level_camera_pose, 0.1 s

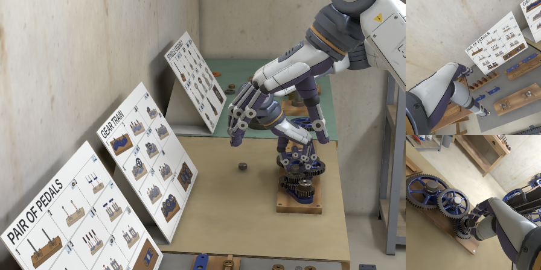R 219 640 1572, 0 100 0, 100 0 6, 18, tips 15 30 124, 23 63 125, 6 63 125, -10 40 63, -21 39 56. L 101 310 879, 0 100 0, 99 0 -13, 96, tips 15 12 123, 21 -106 124, 4 -106 125, -13 -107 122, -28 -104 102. Base. Camera 727, -1 33 94, 100 2 0
R555660643500600500600500506018t500500500i500500500m500500500r500500500l500500500 L525578470500600500599500487096t500500500i500500500m500500500r500500500l500500500 B500500500

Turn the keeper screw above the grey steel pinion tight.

R555660643500600500591500459003t501511497i499495499m500495498r500500497l501501498
